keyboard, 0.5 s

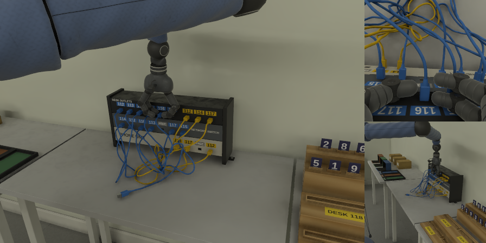R -107 439 1089, -6 100 8, -94 -9 34, 21, tips 0 -23 159, 15 21 160, -15 21 160. Base. Camera 624, -1 39 92, 100 4 0

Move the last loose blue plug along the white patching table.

> a27 r45 s66 q6 z6 thumb 0 -1 0 index 0 1 0 middle 0 2 0
